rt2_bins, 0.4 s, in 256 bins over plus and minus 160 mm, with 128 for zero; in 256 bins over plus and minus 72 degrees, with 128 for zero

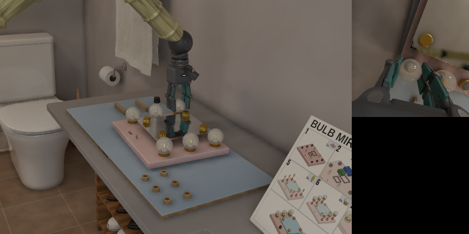R 886 -221 82, 1 -1 -100, -99 17 -1, 47. Camera -125 -1363 652, 61 70 -38, 76 -65 4

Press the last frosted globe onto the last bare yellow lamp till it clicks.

0 128 128 115 128 128 128 166
